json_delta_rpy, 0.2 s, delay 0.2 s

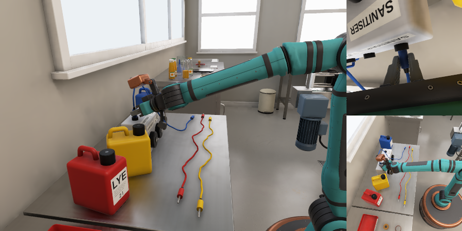R 818 179 184, 90 -4 -43, 4 100 -1, 18. Camera 180 866 497, 52 -79 -34, -84 -54 -2

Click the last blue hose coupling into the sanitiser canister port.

{"arm": {"position": {"x": -6.1, "y": 0.0, "z": 1.9}, "grip": 0.27}}
